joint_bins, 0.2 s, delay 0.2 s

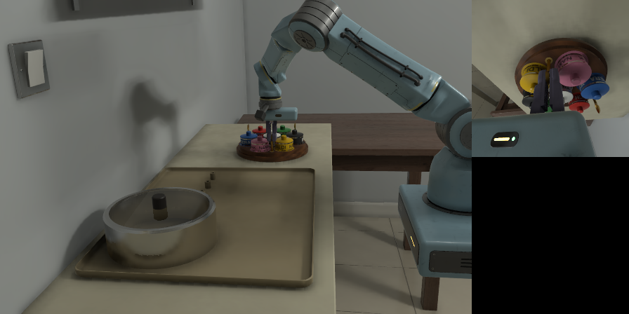R joints -2 51 -55 95 29 71 1, 529 -279 73, 1 1 -100, 100 1 1, 4. Torso joints 527. Base. Camera 369 1107 457, 18 -94 -30, -98 -18 -5

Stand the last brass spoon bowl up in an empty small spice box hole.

128 128 128 128 128 128 128 64 128 128 128 128
